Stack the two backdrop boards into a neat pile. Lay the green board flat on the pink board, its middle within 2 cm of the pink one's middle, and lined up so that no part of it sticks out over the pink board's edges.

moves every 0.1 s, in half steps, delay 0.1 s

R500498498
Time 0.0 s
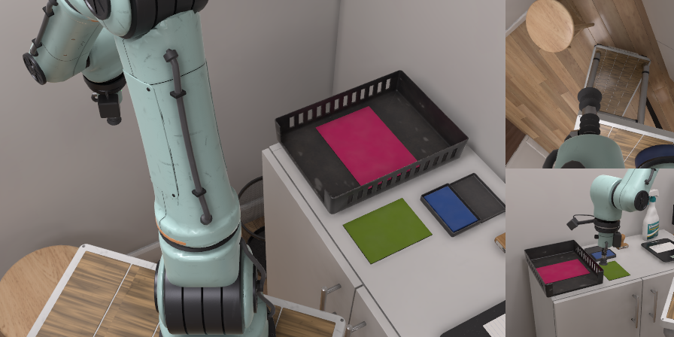C550 R428687438489599508599510514040e467573374

hold
Re489500494
hold
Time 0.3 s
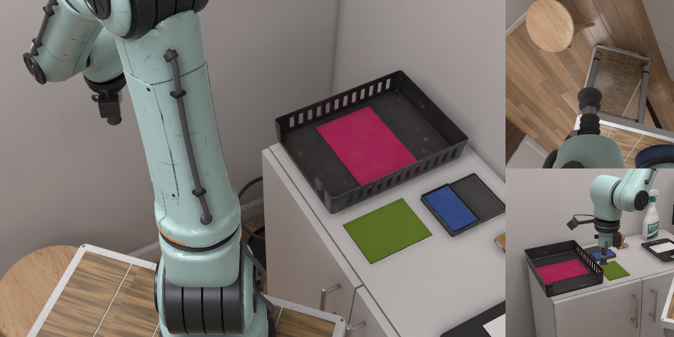C550 R428687438489599508599510514040e466573373

Re483500493
hold
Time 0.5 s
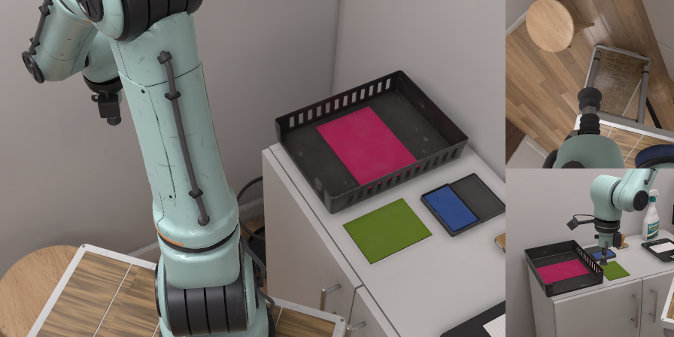C550 R428687438489599508599510514040e465573373

Re485500494
hold
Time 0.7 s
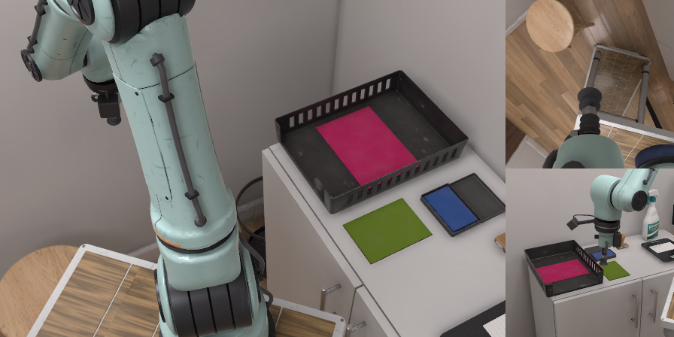C550 R428687438489599508599510514040e463573372

Re483500493
hold
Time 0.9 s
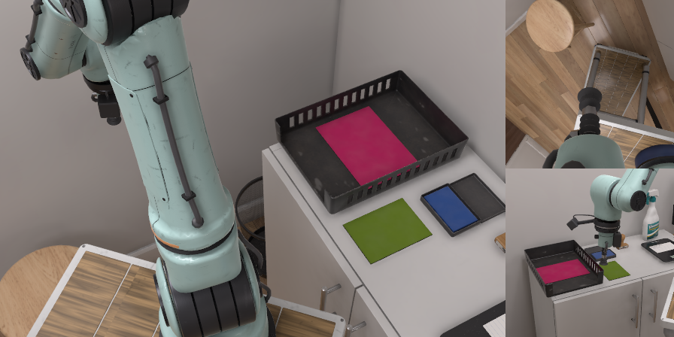C550 R428687438489599508599510514040e462573371

Re485500494
hold
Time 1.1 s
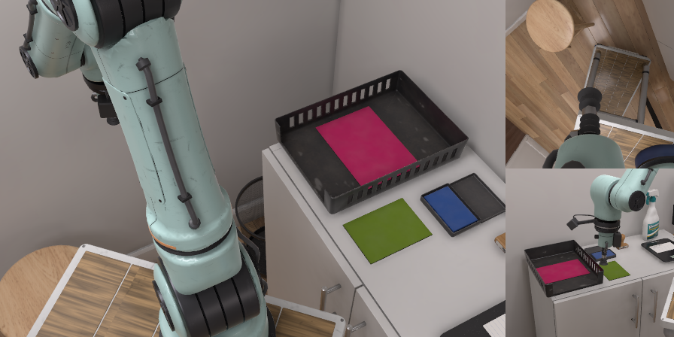C550 R428687438489599508599510514040e460573371

Re483502493
hold
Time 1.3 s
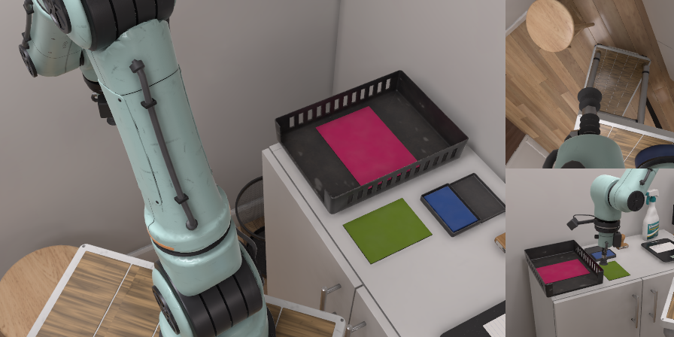C550 R428687438489599508599510514040e458574370

R503500496e489500494
R529504497502502500500
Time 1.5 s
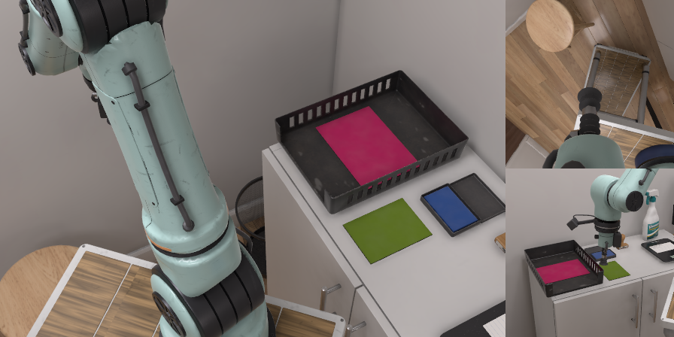C550 R428687438489599508599510514040e457574369

R554508494506504499500
R580512491510508500500
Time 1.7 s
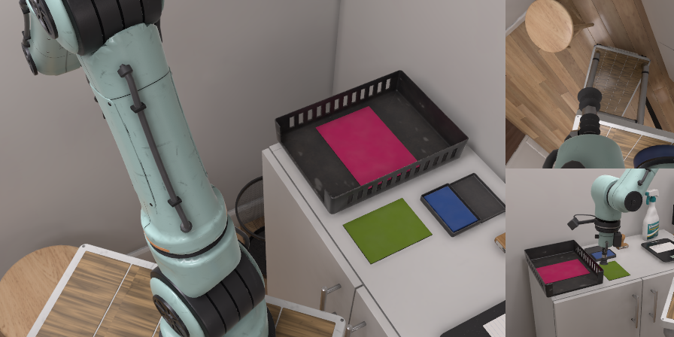C550 R432688437489599509599509513040e459573368

R597516489516514501500
R605522488518520499500
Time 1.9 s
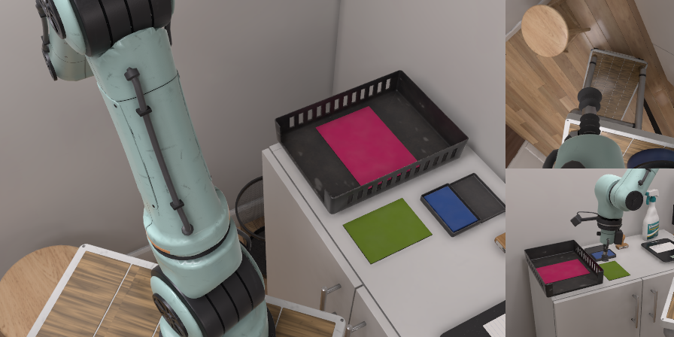C550 R442689437490598514599509510040e463572366

R603524490515526496500
R593522491509528497500e496500501
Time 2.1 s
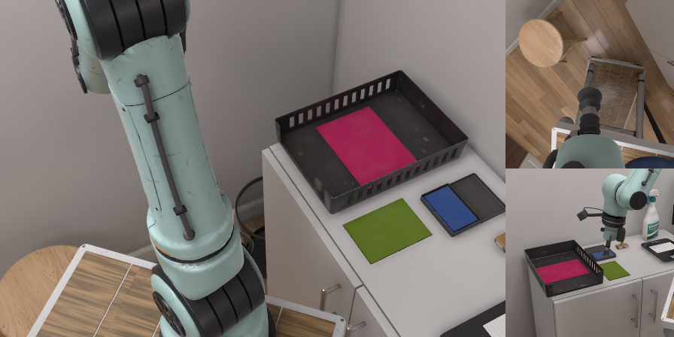C550 R454692435492597522600508502040e465572365

R582520491504526499500e480504513
R584524491500526498500e477506527
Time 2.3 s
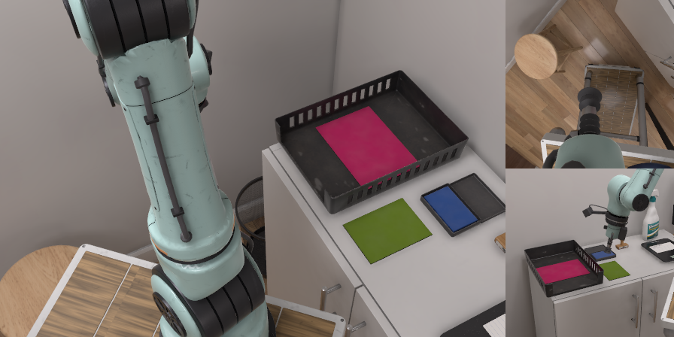C550 R464695434494597525599508492040e463572366

R595528491501530496500e487508543
R597532491501532496500
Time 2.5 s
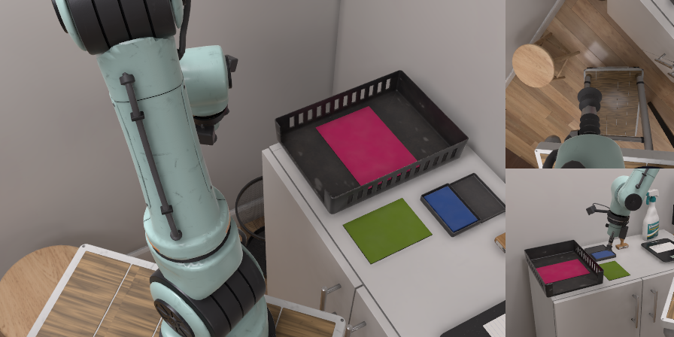C550 R474698434498597525598507481040e462573370

R592532492500530498500
R588532492500530500500
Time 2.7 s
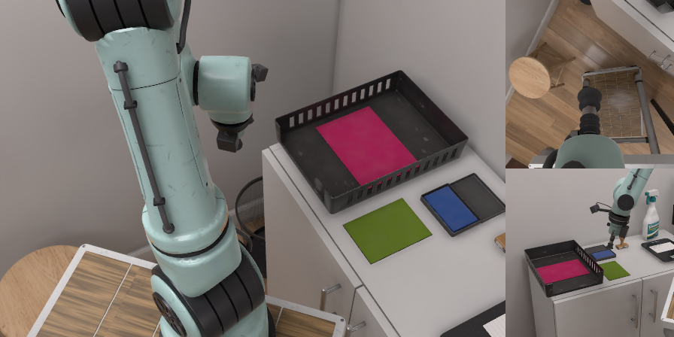C550 R485701433502597526595506469040e464574377

R589534490500530500500
R591536490500530498500
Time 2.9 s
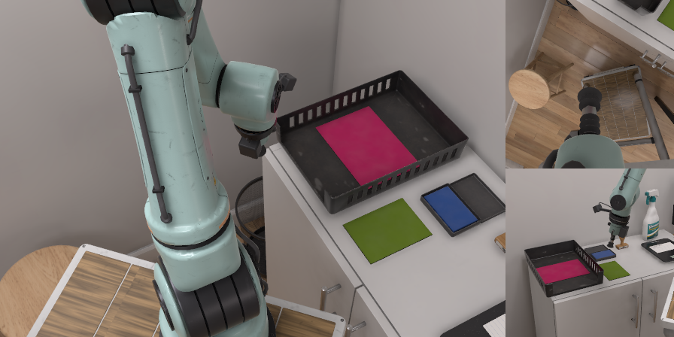C550 R494705432505597525591507458040e469576383

R593540491500532498500
R595544491500532498500
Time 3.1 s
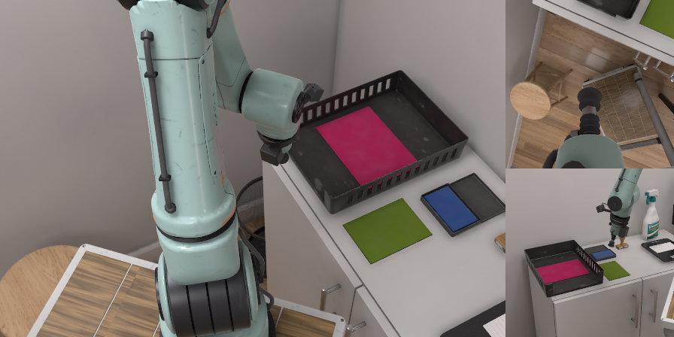C550 R505710431508597524585506448040e475578390

R597546491502532500500
R593550491502534500500
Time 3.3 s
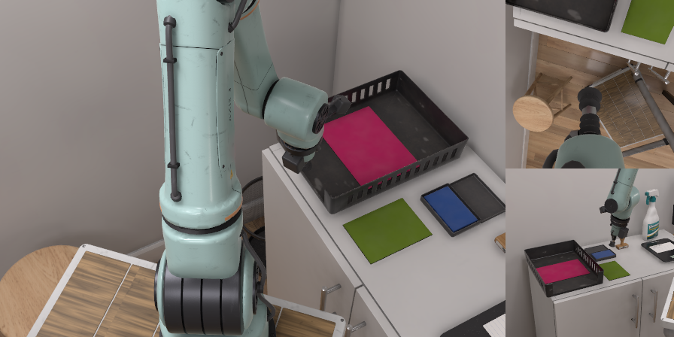C550 R515715430511597523578506438040e484582397

R591554490502534500500e572542554
R589556490504532501500
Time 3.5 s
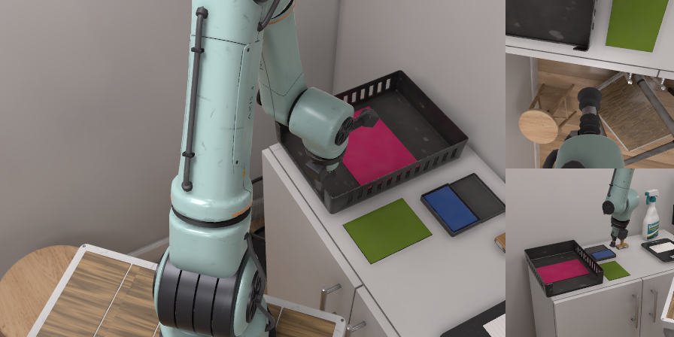C550 R526721430514597522569507428040e493587403

R582562491504532501500
R580568491502530500500
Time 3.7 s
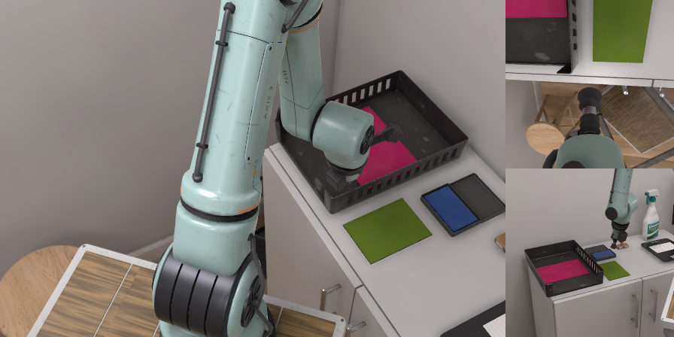C550 R536728428516596522559508420040e502593408

R574574492497526504500
R564578492492522509500
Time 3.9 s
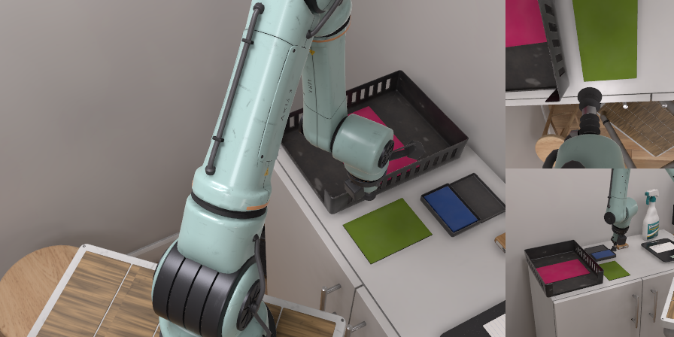C550 R543734428517596520552509415040e507597411

R548576493490516511500
R533570495491510509500
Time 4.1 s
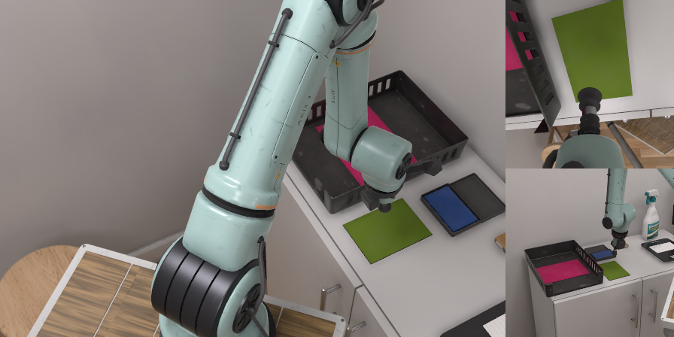C550 R552746427514598515543507410040e519609416

R519558497
R506542499498502502500
